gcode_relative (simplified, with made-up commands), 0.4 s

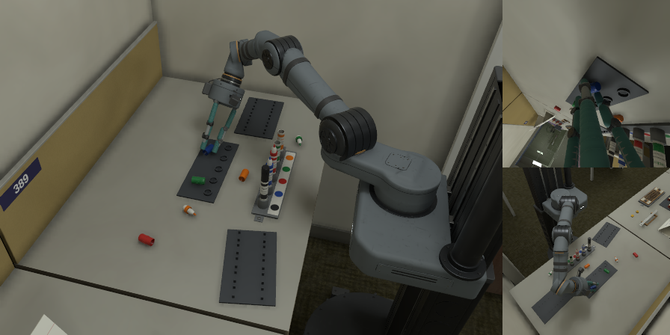R 614 -224 783, 18 59 -79, -25 -75 -62, 34. Base. Camera 223 851 1705, 17 -73 -66, -97 -26 3

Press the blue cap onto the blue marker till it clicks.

G91 G1 X0.1 Y-1.1 Z0.2 A5.0 B-1.7 C-0.5 S34.2
